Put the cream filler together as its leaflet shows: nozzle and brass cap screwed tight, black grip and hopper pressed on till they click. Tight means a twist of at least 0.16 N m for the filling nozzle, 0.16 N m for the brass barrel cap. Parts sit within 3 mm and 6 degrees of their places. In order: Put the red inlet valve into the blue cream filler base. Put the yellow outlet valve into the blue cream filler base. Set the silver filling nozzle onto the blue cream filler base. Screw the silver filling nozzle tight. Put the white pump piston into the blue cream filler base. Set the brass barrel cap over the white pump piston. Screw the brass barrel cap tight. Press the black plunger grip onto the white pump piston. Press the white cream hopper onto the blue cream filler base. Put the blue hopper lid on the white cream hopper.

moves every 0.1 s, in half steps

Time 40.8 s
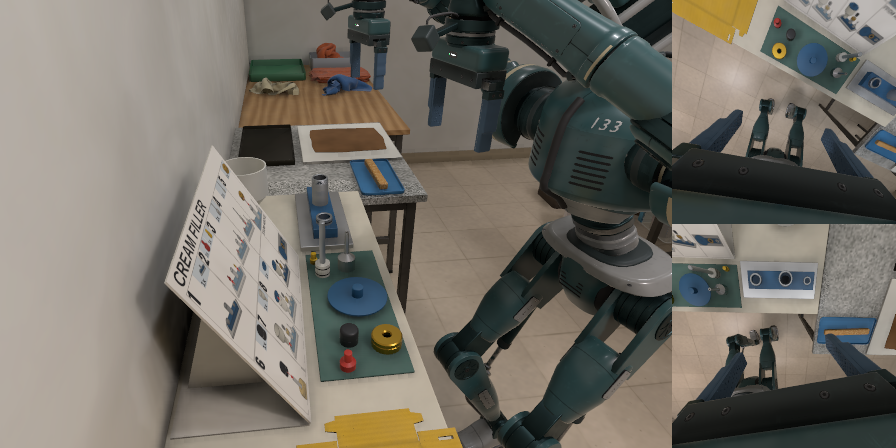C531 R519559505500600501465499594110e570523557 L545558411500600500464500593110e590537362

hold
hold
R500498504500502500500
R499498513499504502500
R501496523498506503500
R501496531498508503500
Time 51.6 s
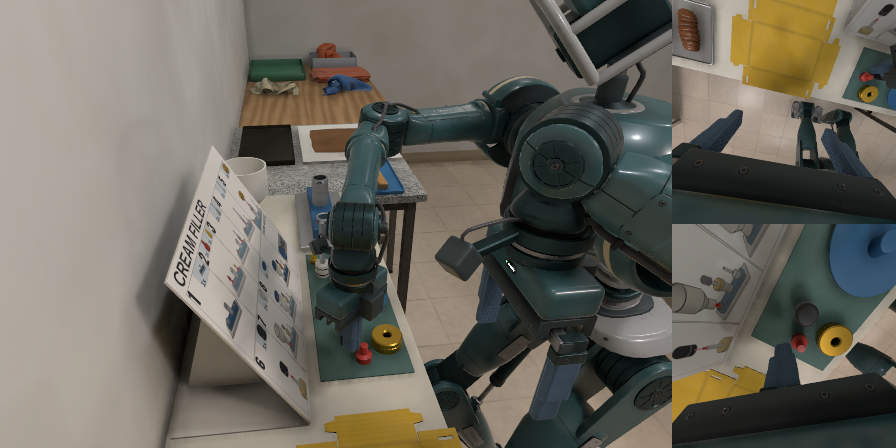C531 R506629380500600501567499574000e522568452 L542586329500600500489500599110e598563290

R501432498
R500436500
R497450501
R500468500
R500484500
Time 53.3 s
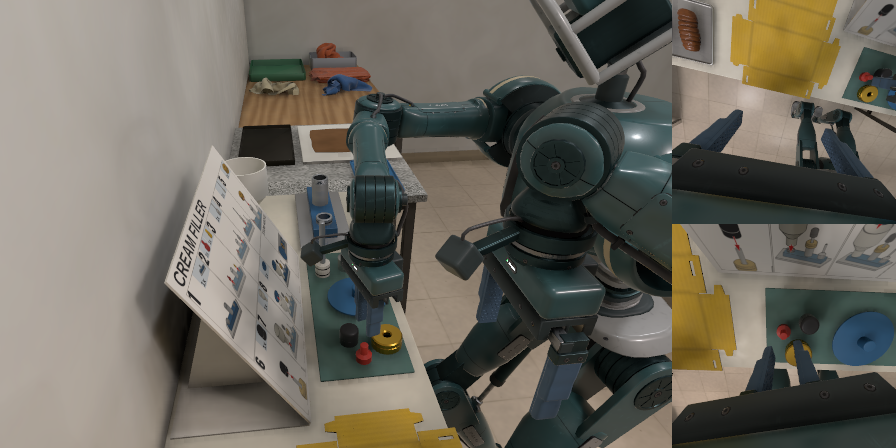C531 R512625384500600500459500591027e520567458 L542586329500600500489500599110e598563290

R502526501500472500500
R500508500
hold
R500500500500500500500
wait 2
R498500499500526500513
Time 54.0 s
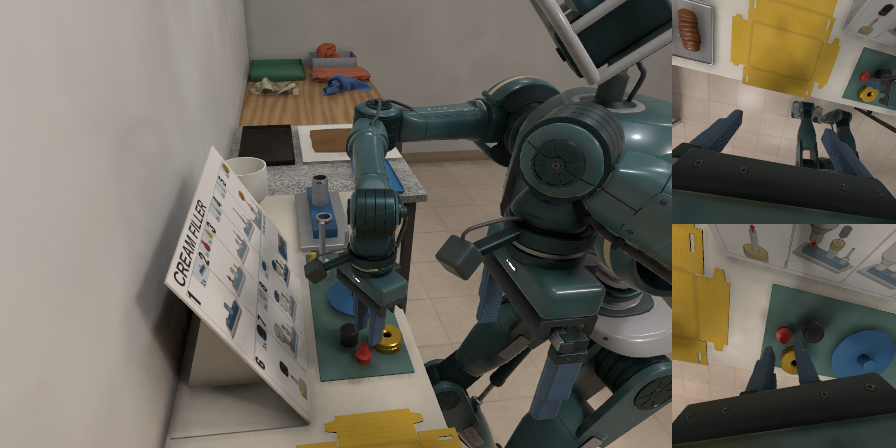C531 R512628384500600500448500585027e520569458 L542586329500600500489500599110e598563290

R497500498502556501500
R497502498502576501500
R497504498499584502500
R498504499497592501500
R497504501498596499500
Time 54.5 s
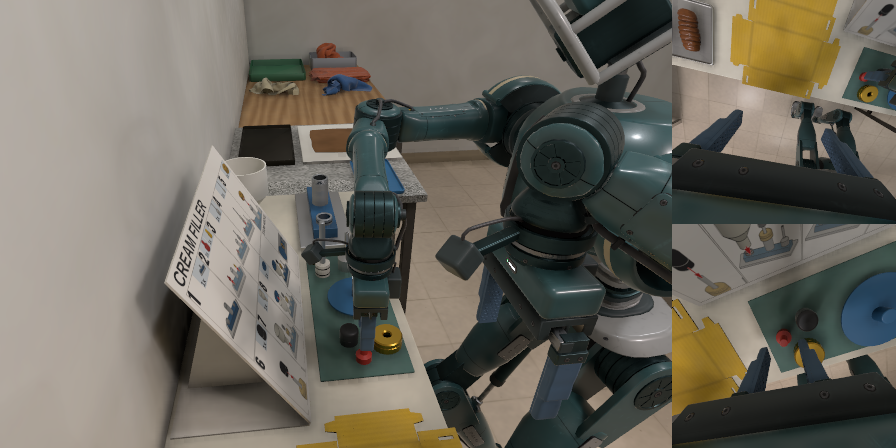C531 R512629383500600500512500599040e520568457 L542586329500600500489500599110e598563290

R498504499500602500500
R498506499500606500500
R500506500500604500500
R499504502500602500500
R500504500499600502500
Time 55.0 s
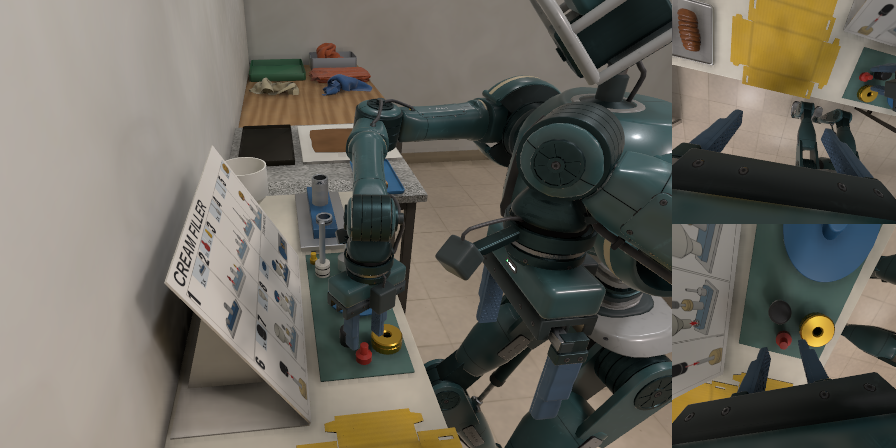C531 R511630383500600501587500549040e520568457 L542586329500600500489500599110e598563290

R500504500499594502500e501490503
R500504500500588500500
R500504500500576500500
R501510498500556500500
R500514500499534502500
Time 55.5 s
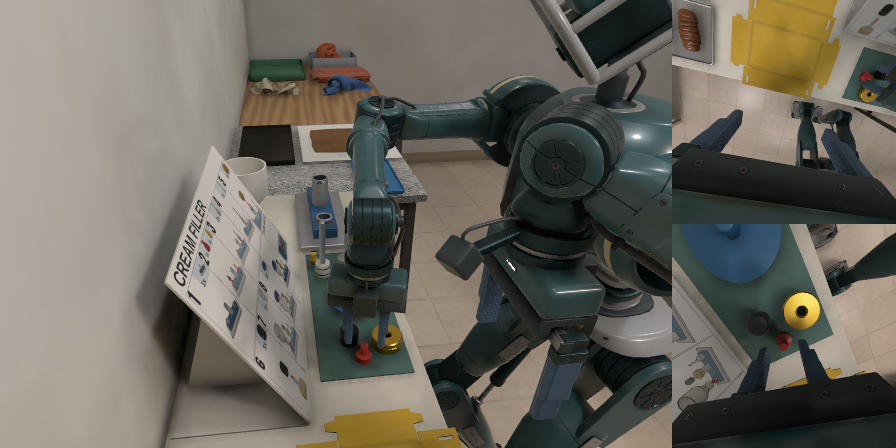C531 R511631383500600501598500480040e520567456 L542586329500600500489500599110e598563290

R500524500500516500500
R500528500500504500460
R500520500
hold
hold
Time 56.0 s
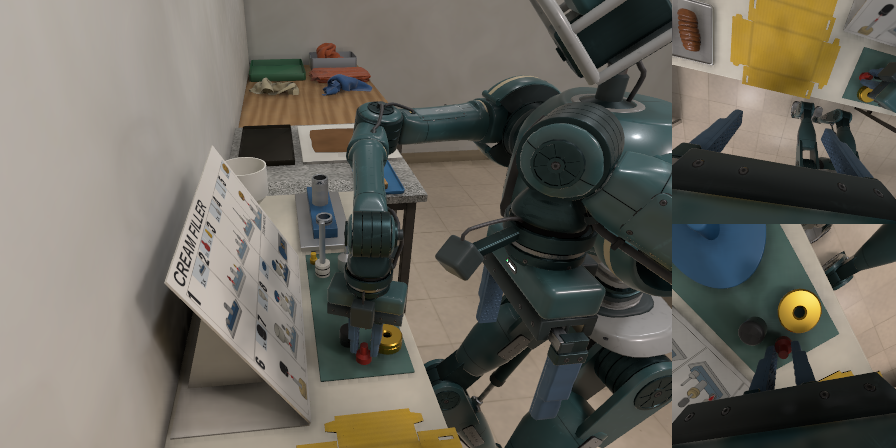C531 R511636383500600501596500473017e520569456 L542586329500600500489500599110e598563290

hold
hold
hold
hold
R500480500
R499458502498500499500
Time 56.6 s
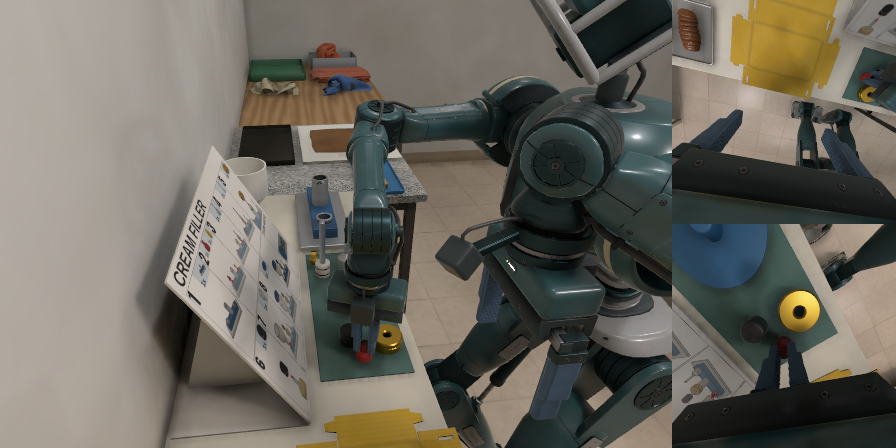C531 R511633383500600500596500473012e520568456 L542586329500600500489500599110e598563290

R498430508
R497410521
R494402540
R492408560
R488424578
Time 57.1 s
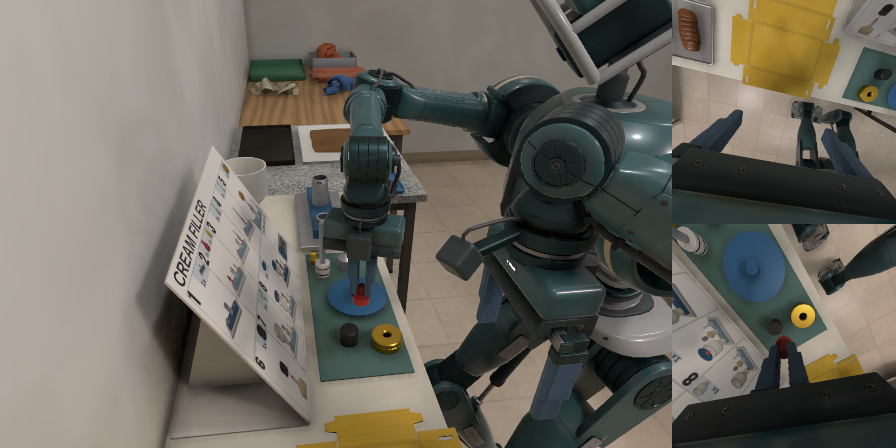C531 R510611393500600499596500473012e519557466 L542586329500600500489500599110e598563290

R485438592
R483454603501502498500
R484466610
R482478614
R481486615
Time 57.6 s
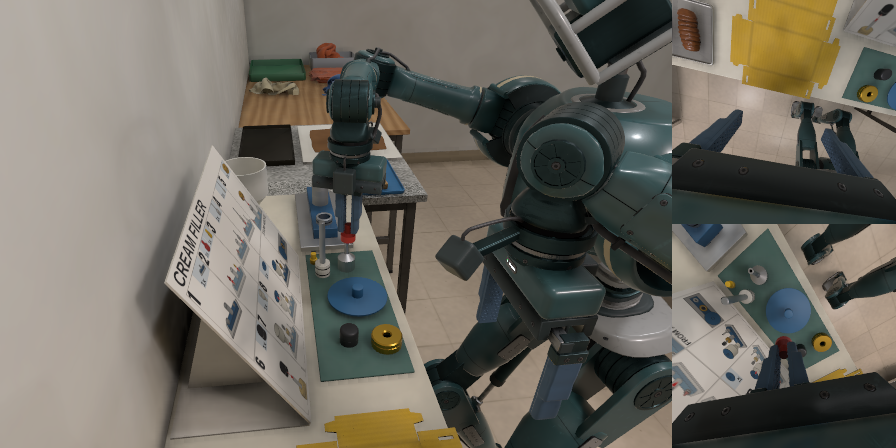C531 R506600421500600499596500472012e520552492 L542586329500600500489500599110e598563290

R482496614e524502601
R482500614e530504597
R483504616e536510596
R484508615
R481512615
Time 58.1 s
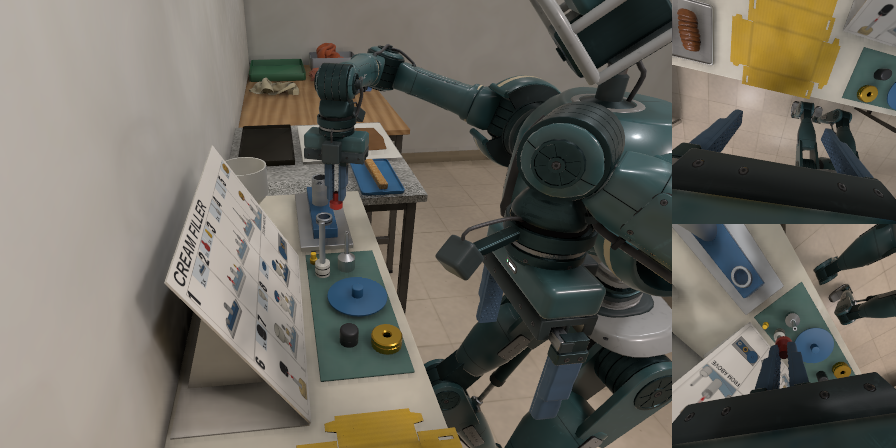C531 R502601448500600499596500472012e528554518 L542586329500600500489500599110e598563290

R482518614
R483528612
R484540606
R488558587
R490570568
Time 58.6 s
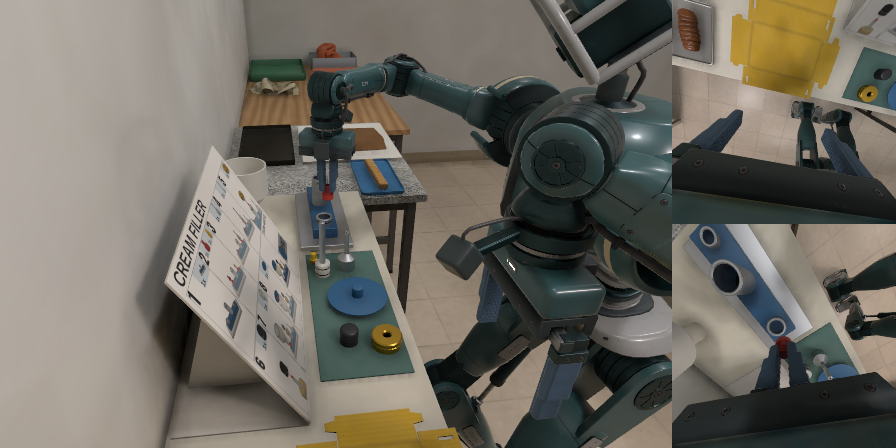C531 R497612478501600499596499472012e541563537 L542586329500600500489500599110e598563290

R495562538502500501500
R496546516e510508510
R499524502e502498501
hold
R500500500
hold
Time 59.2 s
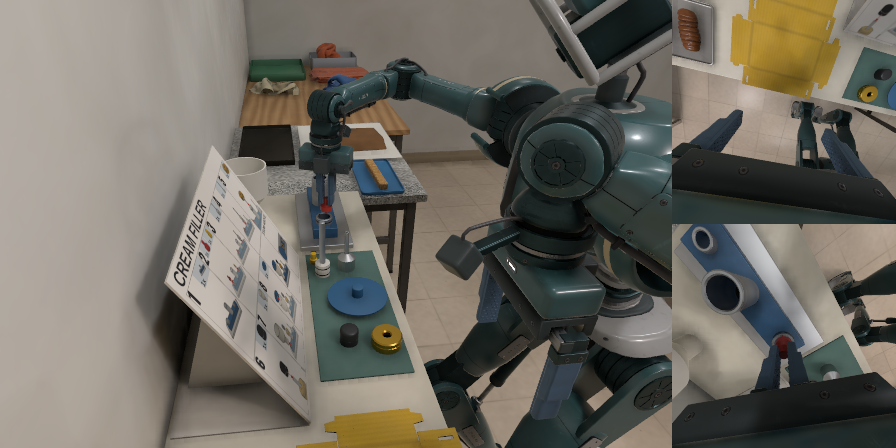C531 R497620481500600500596500472012e543566539 L542586329500600500489500599110e598563290

R500500500
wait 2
R494510494
R491520488
R493524492
R497522496
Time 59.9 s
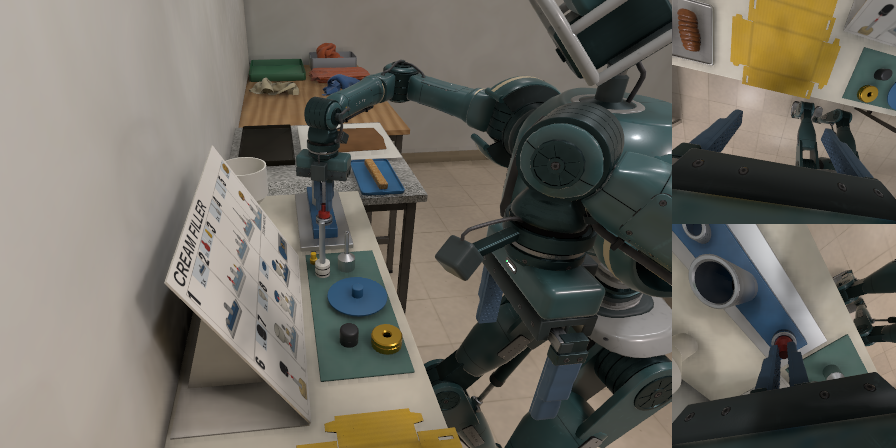C531 R495624480500600500596500472012e542567538 L542586329500600500489500599110e598563290

R500522500
R500520500
R500514500
hold
hold
R500500500
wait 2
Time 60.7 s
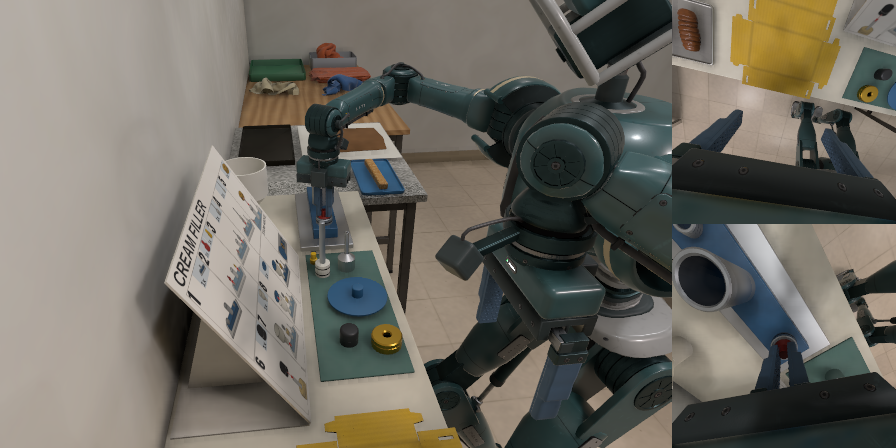C531 R495627479500600500596500472012e542568538 L542586329500600500489500599110e598563290

hold
R500500500500500500515
R500500500500500500514
hold
hold
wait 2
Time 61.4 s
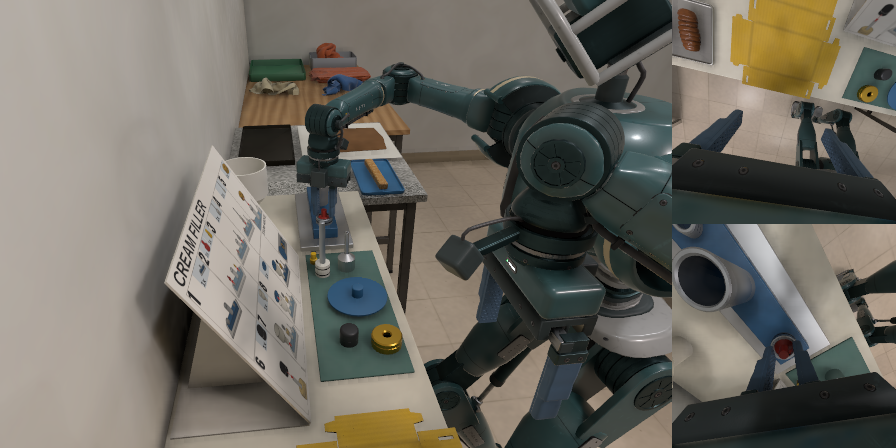C531 R495627479500600500596500472026e542568538 L542586329500600500489500599110e598563290

R500484500
R499468497503496499512
R497466480502468501500
R494476458500438500500
R487490429501412498500
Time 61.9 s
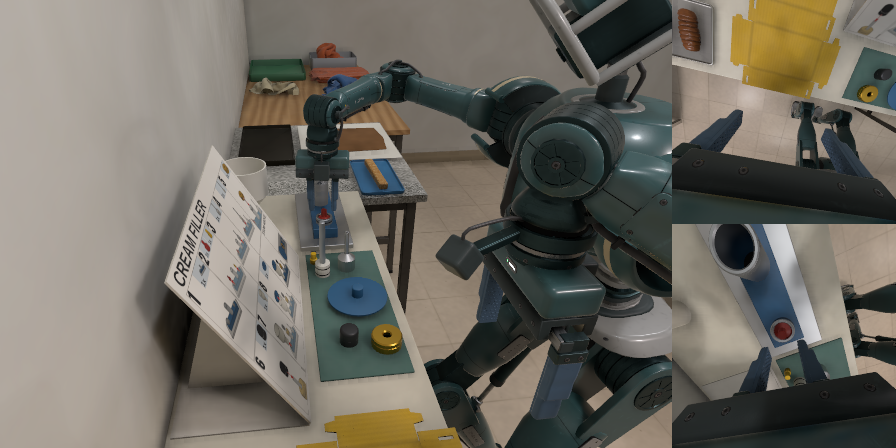C531 R494621474500600500600500502038e539566535 L542586329500600500489500599110e598563290

R482504405501398498500
R482524398501394498500e442500424
R486538412500400500500
R490542444500422500500
R496538475498446499500
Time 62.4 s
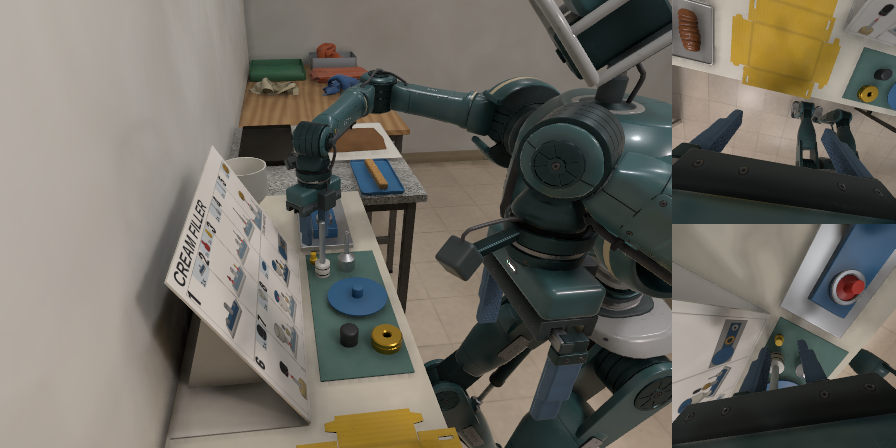C531 R491628453500600501565499576038e526568518 L542586329500600500489500599110e598563290

R498524495498472499500
R500510500499490502500
hold
hold
hold
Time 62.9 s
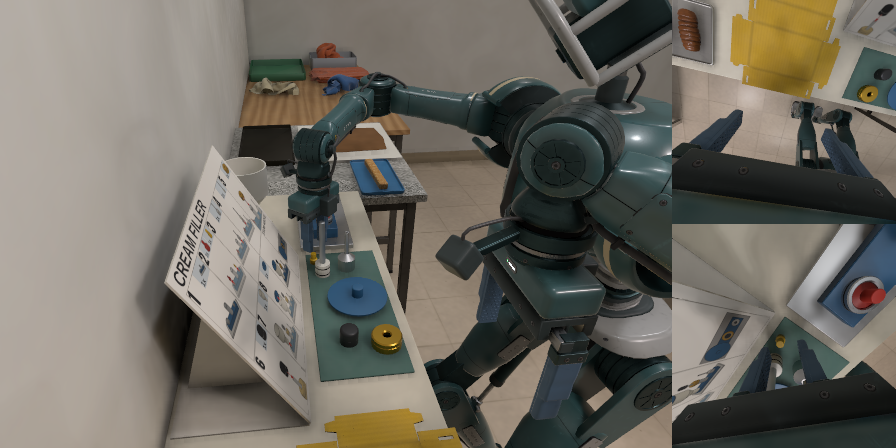C531 R491631453500600500559500581038e526569518 L542586329500600500489500599110e598563290

R497512496500488500500
R493524492498478499487
R495532493498480499500
R497528496500490500500
R500518500
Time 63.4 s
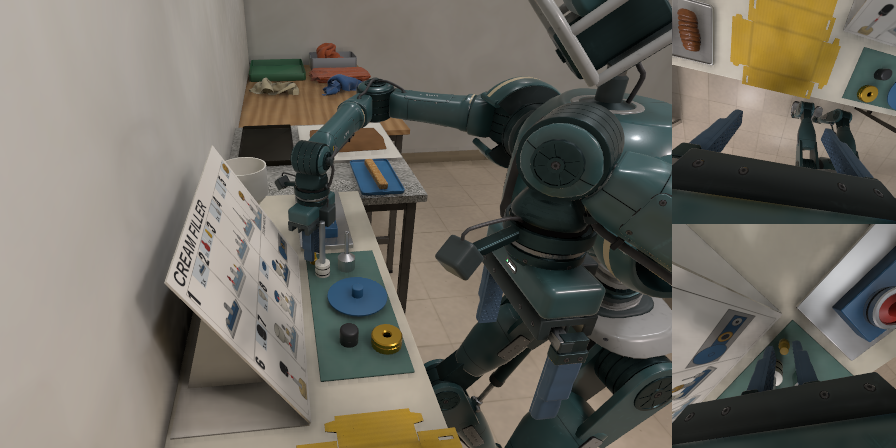C531 R490637451500600500548500588025e525572516 L542586329500600500489500599110e598563290

hold
hold
R500500500500500500475
hold
hold
hold
